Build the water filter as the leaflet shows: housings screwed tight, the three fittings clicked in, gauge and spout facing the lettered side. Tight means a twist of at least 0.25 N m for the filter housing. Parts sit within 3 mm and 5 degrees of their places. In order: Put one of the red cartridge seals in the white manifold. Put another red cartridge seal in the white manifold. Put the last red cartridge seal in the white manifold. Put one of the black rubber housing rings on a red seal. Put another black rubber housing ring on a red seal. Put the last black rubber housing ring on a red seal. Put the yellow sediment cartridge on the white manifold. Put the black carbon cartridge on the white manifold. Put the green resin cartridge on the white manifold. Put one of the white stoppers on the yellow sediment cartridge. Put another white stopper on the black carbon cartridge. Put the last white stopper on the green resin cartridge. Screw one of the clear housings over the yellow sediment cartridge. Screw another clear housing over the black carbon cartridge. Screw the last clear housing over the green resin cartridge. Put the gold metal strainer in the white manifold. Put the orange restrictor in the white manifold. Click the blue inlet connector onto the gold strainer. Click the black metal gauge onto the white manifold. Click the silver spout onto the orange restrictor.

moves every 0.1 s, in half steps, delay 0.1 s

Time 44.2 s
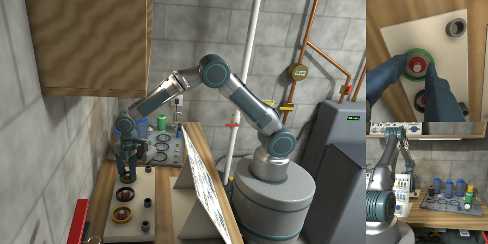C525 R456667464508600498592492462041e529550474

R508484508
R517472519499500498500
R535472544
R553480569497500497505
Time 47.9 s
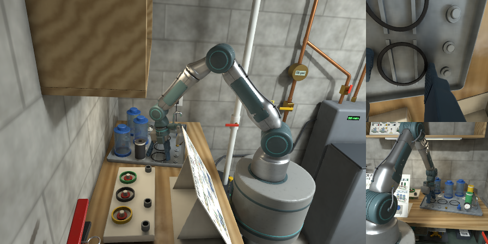C525 R489677516520598494593480470090e538544502

hold
hold
R504498499
R504490499
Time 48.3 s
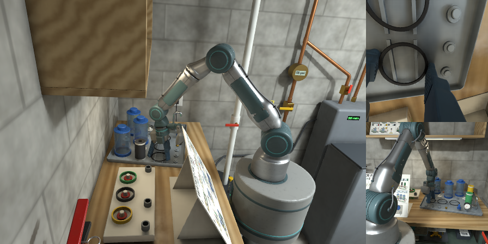C525 R489677516520598494593480470082e539543502

R502482499
R502476499
R503474501
R503482501
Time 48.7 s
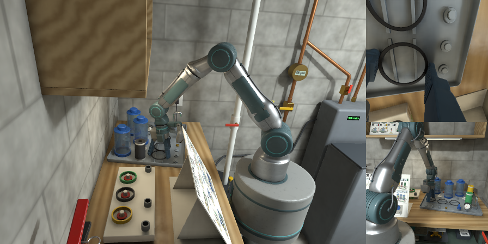C525 R489672516520598494593480470082e541541501

hold
hold
R499486484497502499500
R497472465495502497500
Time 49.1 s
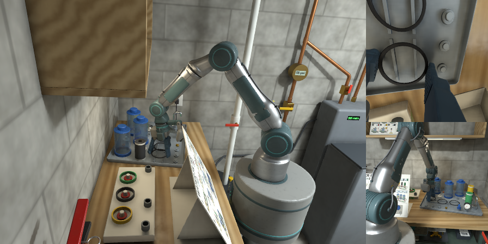C525 R489671515520598493593479470082e541541500

R494466435492502494500
R489466409491504492500
R483470392491504492500
R480474386492504494500
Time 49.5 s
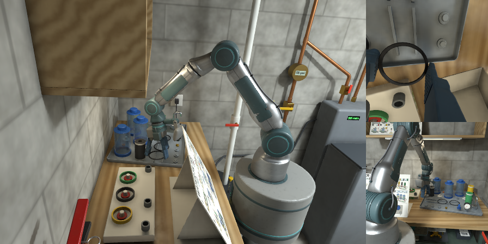C525 R487664497524596488591473469082e541539493

R473480387
R468484388497498499500
R464486390499496503500
R462488392501498504500
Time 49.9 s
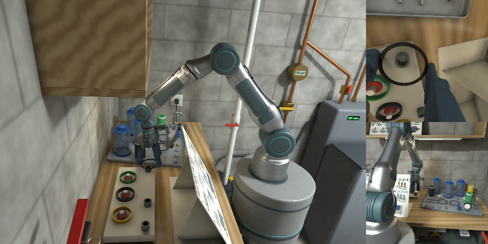C525 R480661472526596487591472470082e539541482

R463490392504498505500
R465494389504496505500
R471498387504498505500
R475502388504498505500
